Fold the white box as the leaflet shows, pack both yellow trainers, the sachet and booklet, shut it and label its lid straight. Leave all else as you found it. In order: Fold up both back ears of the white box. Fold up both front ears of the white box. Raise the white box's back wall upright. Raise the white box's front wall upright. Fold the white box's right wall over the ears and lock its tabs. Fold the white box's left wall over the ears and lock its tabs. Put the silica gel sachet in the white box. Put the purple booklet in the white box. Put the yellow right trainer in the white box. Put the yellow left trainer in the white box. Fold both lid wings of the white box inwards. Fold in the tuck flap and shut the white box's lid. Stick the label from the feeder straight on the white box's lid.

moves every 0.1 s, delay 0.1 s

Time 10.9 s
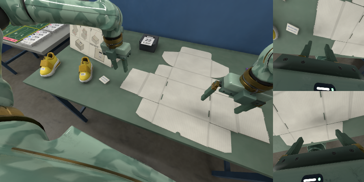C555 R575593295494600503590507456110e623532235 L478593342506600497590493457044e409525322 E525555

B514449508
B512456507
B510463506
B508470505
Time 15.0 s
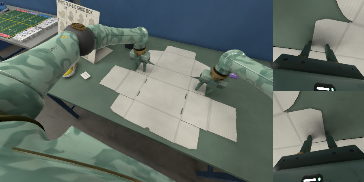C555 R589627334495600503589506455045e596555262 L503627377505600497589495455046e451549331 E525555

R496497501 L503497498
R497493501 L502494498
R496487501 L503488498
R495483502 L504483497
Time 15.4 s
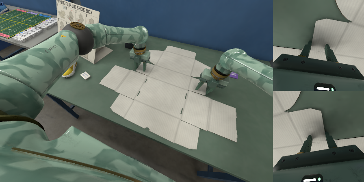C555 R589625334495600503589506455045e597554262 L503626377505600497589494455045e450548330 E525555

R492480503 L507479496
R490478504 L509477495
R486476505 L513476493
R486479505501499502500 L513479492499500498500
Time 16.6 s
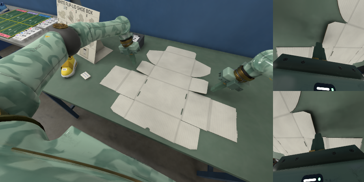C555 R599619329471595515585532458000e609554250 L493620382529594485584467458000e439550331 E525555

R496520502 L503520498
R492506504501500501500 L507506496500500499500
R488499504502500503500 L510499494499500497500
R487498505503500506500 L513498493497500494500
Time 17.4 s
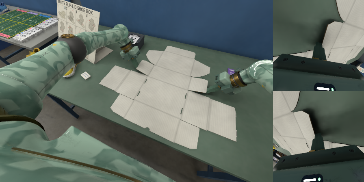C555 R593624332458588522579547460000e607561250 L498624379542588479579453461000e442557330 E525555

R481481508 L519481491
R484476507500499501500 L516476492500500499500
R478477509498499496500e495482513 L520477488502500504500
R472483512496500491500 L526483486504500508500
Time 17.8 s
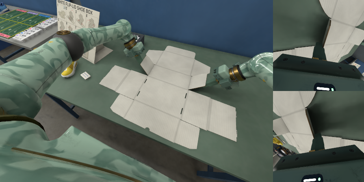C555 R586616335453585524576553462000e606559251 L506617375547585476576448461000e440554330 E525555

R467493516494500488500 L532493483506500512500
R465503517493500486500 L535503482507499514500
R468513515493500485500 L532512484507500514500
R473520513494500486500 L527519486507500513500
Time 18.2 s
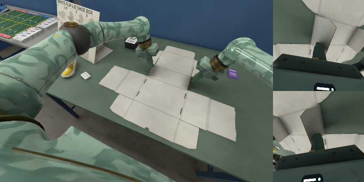C555 R571613343470594515584533458000e597552262 L521614368529594485584467458000e448548331 E525555

R480524509495500488500 L520523490506500511500
R486524506496500491500 L514523493504500509500
R493518503497500494500 L507517496503500506500
R497510501 L503509498
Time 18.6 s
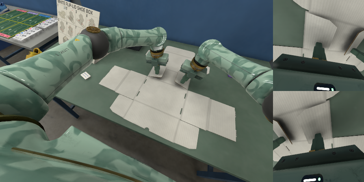C555 R563623347485599507588516456000e580554272 L529624364514599493588484456000e463550328 E525555

R499504500500500498500 L500503499501500501500
R501499499 L499499500
R505487497 L495488502
R511476494 L489475505
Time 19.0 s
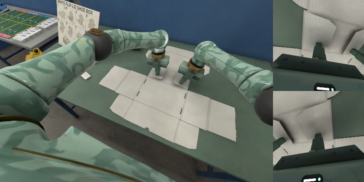C555 R562624347488599506589514456000e577555273 L529625364512599494588486455000e465551327 E525555

R519472490 L481471508e479480508
R526475486 L474475512e476483508
R531483484 L468483515e474489506
R533490481 L465490514
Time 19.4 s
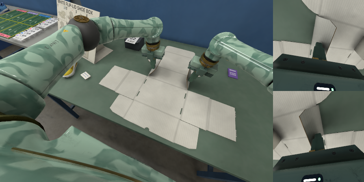C555 R572613342488599507589514456000e589549269 L519613369512599494588486455000e457544330 E525555

R530497470e537494474 L458497505
R524503458499500500510 L453503493500500500510
R512506453499500500507 L456506482500500500507
R502507452499500500504 L461507473500500501514
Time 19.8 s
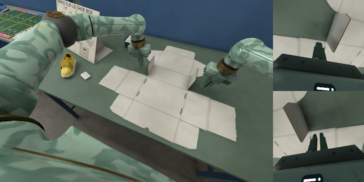C555 R583612330488599507589514456011e604546257 L503613370513599494588486455000e439542332 E525555

R492507452499500499500 L468507464500500502500
R484507452499500499511 L472507458500500502518
R480507453498500499500 L475507455500500502500e467495491
R478507453498500498510 L476508454500500502509e470495490
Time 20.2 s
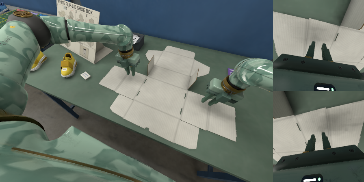C555 R580615310489599506589512456023e616546242 L489616356511599495589488455024e419541329 E525555

R478507453 L476508454500500502500
R478508452499500499509 L476508454500500502509
R479508452498500499500 L476508454500500502500
R481508456498500498500 L477508457500500502503
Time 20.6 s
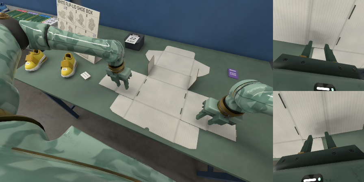C555 R570619287492600505589509455042e621547233 L477620334508600497589491455042e406540324 E525555

R485511468 L483511469
R491514481 L490514481
R496516492 L496516491
R499516497500500500503 L499516498
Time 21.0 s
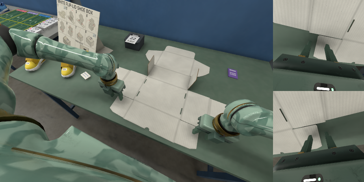C555 R564624275494600503589507455042e622549230 L470625322507600497589493455045e399542320 E525555

R500510500 L500510500
R500503500
hold
hold
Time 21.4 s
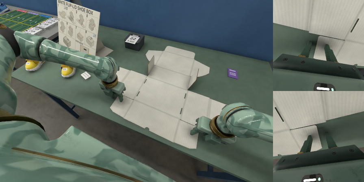C555 R564627275494600504589507455044e621552230 L470627322506600497589493455044e400544321 E525555

hold
hold
R501501502 L500502500
R500500505 L501500499
R494499508 L506500497
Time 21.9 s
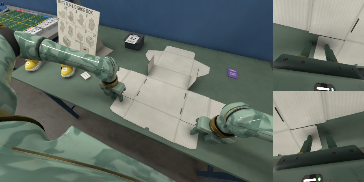C555 R564627275494600503589506455045e621551230 L470627322506600497589494455045e400544321 E525555

R487500508 L511500494
R487500506 L512500494
R491500504 L509501496
L505501498
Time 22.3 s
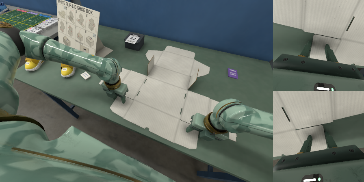C555 R560627278495600503589506455046e619552235 L474627320506600497589493455046e403544322 E525555

R497500502
hold
hold
R497497501 L503497499
R497493501500499502500 L502494500
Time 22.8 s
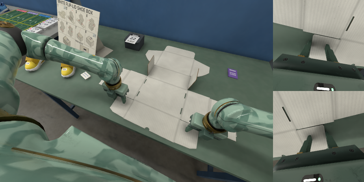C555 R560627278495600503589505455046e618552236 L474627320505600497589494455046e404544323 E525555

R497488501 L503488499
R496484501501499501500 L504484497500500499500
R493480502 L506480496
R491478504 L509478495
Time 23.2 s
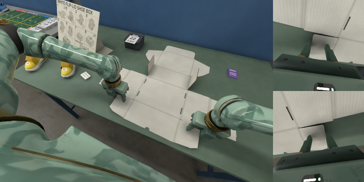C555 R559622278495600503589506456046e619549236 L474623320505600497589494455046e404542323 E525555

R487477505 L513477494
R487479505501500502500 L513479493499500498500
R498487500503500508500 L502487499496500492500
R512495494506500513460 L488495506494500487460
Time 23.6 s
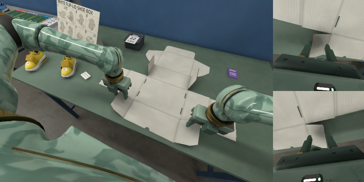C555 R555613280495600503589506456046e618543240 L478613318505600497589494456046e406538324 E525555

R521504489506500512460 L478504510494500488460
R525511487505500510472 L474511512496500490460
R525515488504500509500 L474515513496500491500
R524516489504500508500 L476516512496500492500
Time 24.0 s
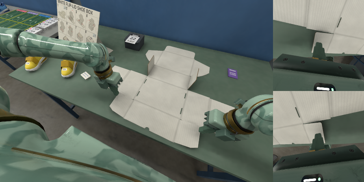C555 R563614276478597511587524457000e625548220 L470615322522597489587475457000e390541314 E525555

R515523493503500505500 L485522507498500494500
R504528497502500503500 L495528502499500497500
R497520502 L504520499
R493507504500500501500 L508507496e507500507
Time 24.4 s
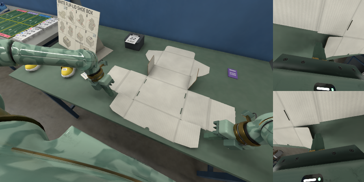C555 R570624273470594515584534458000e626552208 L463625325531594485584466458000e385544309 E525555

R488499504502500504500 L510500494499500497500
R486497505503500507500 L513497493497500493500
R487496506504500509500 L513495493495500491500
R488493507505500509500 L512493494495500490500
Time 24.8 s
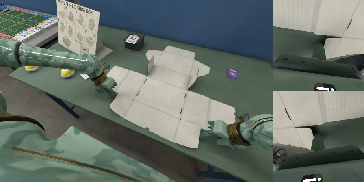C555 R565626275464592517582540459000e626554210 L468626323535592483582461459000e387545311 E525555

R485488507505500509500 L515488492496500490500
R481484507503500508500 L518485491496500492500
R482481508 L517481492
R484477507 L516477492
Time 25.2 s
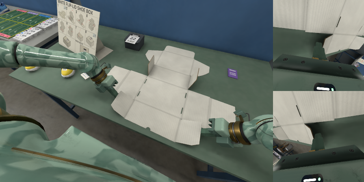C555 R560621278454586523577552462000e626554209 L473621320547585477577448462000e386545309 E525555

R479478509499500496500e497491528 L521478488502501504500
R473483512496499491500e492490547 L527483486504500509500
R468494516494499488500e484493561 L532493484506500512500
R466503517494500487500 L535503483507500513500
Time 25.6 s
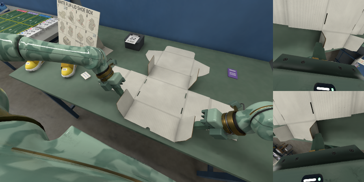C555 R551612283459589520580546461000e624551221 L482613316541589479580454461000e392542315 E525555

R468512515494500486500 L533513484507500514500
R473519512494500486500 L527520486506500514500
R480523509495500488500 L520523490505499511500e554502517
R486522506496500491500 L513523493505499508500
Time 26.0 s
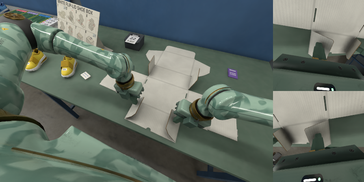C555 R537617289478597511587525457000e611550248 L496617309522597489587476457000e416541328 E525555

R492516503497500495500 L507516495503500505500
R496509501499500497500 L503509497501500503500
hold
R500499499500499500500 L499499500
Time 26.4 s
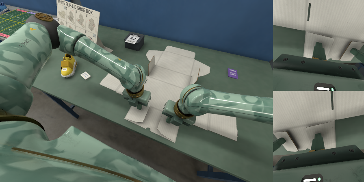C555 R533624291487599506589514456000e603552257 L500625307513599494589486456000e429543331 E525555

R505487498501492500500 L495487502
R511476496502485499500 L489476505
R519473492502482499500 L481472509
R526476488502481499500 L474475512
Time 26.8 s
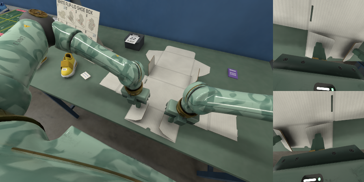C555 R536619290488599506593514467000e605548256 L498620308513599494589486456000e426540331 E525555

R532482486502480499500 L469483515
R534489486502481498500 L469490518500501501500
R536494493502482496500 L484496529502500504500
R537496501502483493500 L503500540504500508510
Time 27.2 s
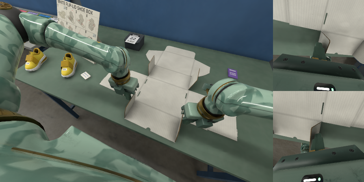C555 R549611285488599506599513496000e616543244 L485612315513599494589486456000e410535326 E525555

R536497509502484492500 L517502541504500509507
R534497514502484492510 L523502535504500508526
R527498518502484493500 L531503520
R521499522502483494507 L540504506501500501539
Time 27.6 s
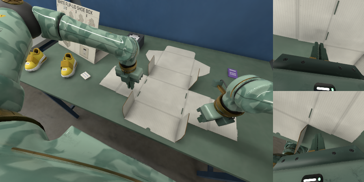C555 R563610287495600507598503519000e619541237 L489612330503600498590497456007e421533329 E525555

R518500528502483494500 L546504498
R517500532503483494509 L548505495501500500524
R517500534503483494500 L545509491
R517499535503483494509 L541514486500500499520
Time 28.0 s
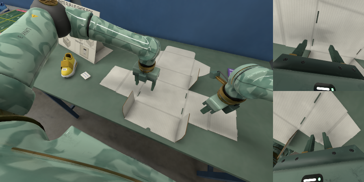C555 R573610299503599510588493546027e618542240 L509615332499600500590500455085e441534332 E525555

R516499536503483494500 L537520482
R516500536503483494509 L531524479
R516500535504483494500 L518516485
R516500536504483494509
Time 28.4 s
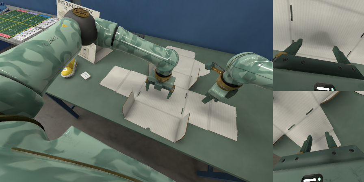C555 R581610315508599514573484567045e614545246 L525623325500600499590500455105e458541330 E525555

R516500536503483494500 L500500499
R516500535503483494510
R515500534504483494500
R513501533504483494504
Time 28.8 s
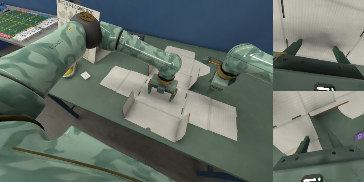C555 R589610330512597521551476583064e609548252 L527624324500600500590500455105e460542329 E525555

R510503533504483493500
R506507533505483493500
R498511532506484492500
R493513528507486491500
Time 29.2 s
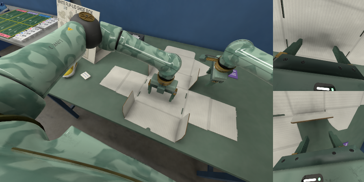C555 R594612344514595529526469591068e601551259 L527624324500600500590500455105e460542329 E525555

R493509516505492494500
R497503505
hold
hold
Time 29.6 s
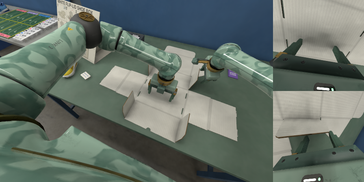C555 R592616352518592536511462592068e596554262 L527624324500600500589500455105e460542329 E525555

R485502505499500501500 L502506499
R474504509497499502500 L504511499500499500500
R479503506 L503512500
R493500500499500500500 L501510500
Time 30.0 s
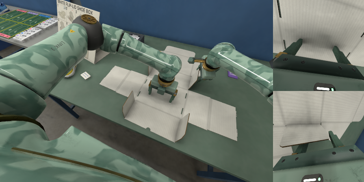C555 R586617354516593534511464593068e591555266 L528627324500600500590500456105e461543329 E525555

R497497494499500500500 L500509499
R495494490498500501500 L500509499
R494487486496500502500
R493481483494500503500e512484495
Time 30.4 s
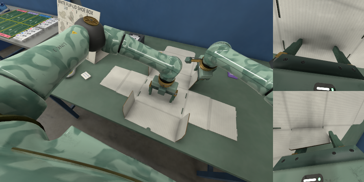C555 R583616353516593533511466593069e592554266 L528627324500600500590500456105e462544329 E525555

R490478480493500503500e511483496
R489477477493500503500e512485494
R487478474493500503500e512485493
R486480471493500503500
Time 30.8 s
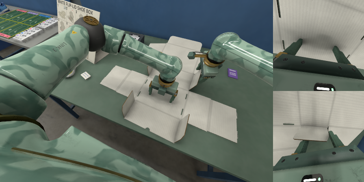C555 R580606345512596525512473596069e597548263 L528627324499600500590500457105e462544329 E525555

R486484470493500503500
R486488469494500503500
R485493469496500502500
R486497470497500502500
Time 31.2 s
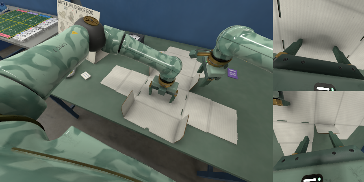C555 R573599332508598517513482597068e603542259 L528627324500600500590500456105e462544329 E525555

R487503471497500501500
R488507473497500501500
R490508479
R492508484
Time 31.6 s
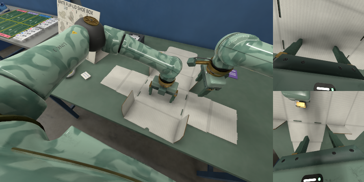C555 R567600319507599514513485598068e608541255 L528627324500600500590500456105e462544329 E525555

R495507491
R498505497
hold
hold
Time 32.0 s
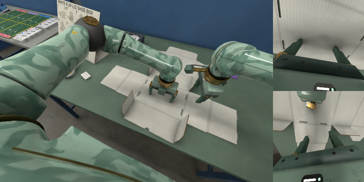C555 R565603314506599513514486598068e609542253 L528627324500600500590500456105e462544329 E525555

hold
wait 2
R501501503
hold
hold
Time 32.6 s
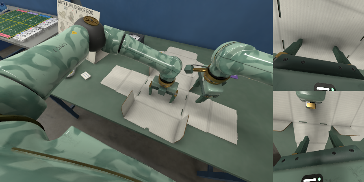C555 R565603314506599513514486598068e609542254 L528627324500600500590500456105e462544329 E525555

hold
R513499519501501500500
R525498537502502499500
R528499544502502499500
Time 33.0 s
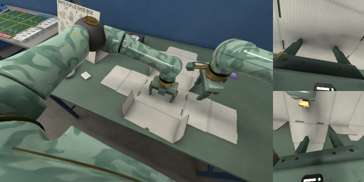C555 R569602320507599514515485598068e608543254 L528627324500600500590500456105e462544329 E525555

R527500545502502499500
R526501546502501499500
R524502546503500499500
R522505544503500499500
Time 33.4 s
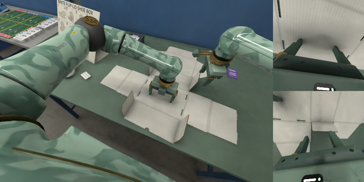C555 R580602339508598516516483597068e601545261 L528627324499600500590500456105e462544329 E525555

R519509539 L500510501
R511519525502500499500 L500511501
R504529512
R501535505
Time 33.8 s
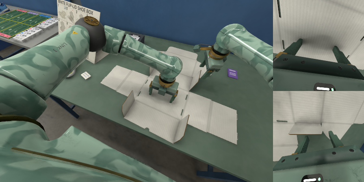C555 R587608352509598518516481597068e588548270 L529627324499600500590500456105e463544329 E525555

R500534503
R500521502
hold
R500501501
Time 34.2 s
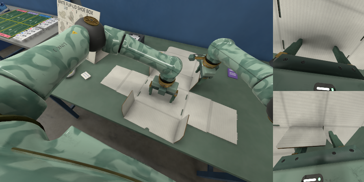C555 R587619352510598518516480597068e583554271 L528627324499600500590500456105e462544329 E525555

hold
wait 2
R501502501
hold
hold
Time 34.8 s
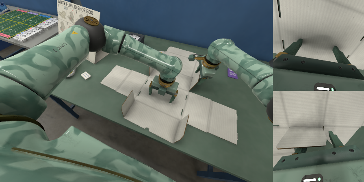C555 R587619352510598519516480597068e583555271 L528627324499600500590500456105e462544329 E525555

hold
R497492494
R495483487e526489489
R495479485
R493478485499500500500
